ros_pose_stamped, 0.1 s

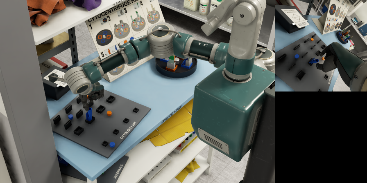R 570 119 101, 1 1 -100, 43 -90 0, 17, tips 15 24 125, 15 69 125, 7 43 74, -10 40 66, -21 39 60. Base. Camera -343 834 1113, 52 -56 -64, -74 -68 0
pose: {position: {x: 0.5703, y: 0.1188, z: 0.1008}, orientation: {x: -0.975, y: -0.222, z: -0.005, w: 0.004}}
gripper: {position: 0.0171}
thumb: {thumb_x: 0.0146, thumb_y: 0.0240, thumb_z: 0.1248}
index: {index_x: 0.0151, index_y: 0.0693, index_z: 0.1252}
middle: {middle_x: 0.0067, middle_y: 0.0429, middle_z: 0.0741}
ring: {ring_x: -0.0095, ring_y: 0.0404, ring_z: 0.0658}
little: {little_x: -0.0210, little_y: 0.0390, little_z: 0.0595}
base: {forward: 0.0000, left: 0.0000, turn_left: 0.000}

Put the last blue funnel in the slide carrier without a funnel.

pose: {position: {x: 0.5707, y: 0.1189, z: 0.0940}, orientation: {x: -0.975, y: -0.222, z: -0.007, w: 0.005}}
gripper: {position: 0.0173}
thumb: {thumb_x: 0.0148, thumb_y: 0.0240, thumb_z: 0.1248}
index: {index_x: 0.0151, index_y: 0.0689, index_z: 0.1257}
middle: {middle_x: 0.0066, middle_y: 0.0430, middle_z: 0.0743}
ring: {ring_x: -0.0096, ring_y: 0.0403, ring_z: 0.0652}
little: {little_x: -0.0216, little_y: 0.0390, little_z: 0.0597}
base: {forward: 0.0000, left: -0.0001, turn_left: 0.000}
